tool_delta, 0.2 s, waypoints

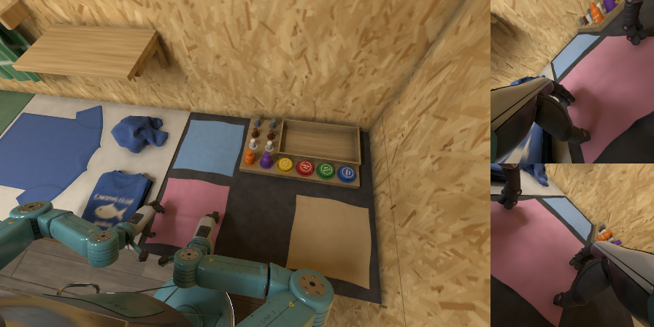R -163 758 150, 1 100 6, 20 -6 98, 67, tips 16 5 124, 21 87 125, 4 87 125. L -355 759 188, 1 100 6, -19 6 -98, 65, tips 15 -7 125, 21 -87 126, 4 -87 125. Base. Camera 781, -5 88 48, 100 6 0

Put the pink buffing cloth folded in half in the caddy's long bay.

R499529495500500500483t500514500i500491500m500494500 L502471496500500500489t500492500i500506500m500504500 B500500500
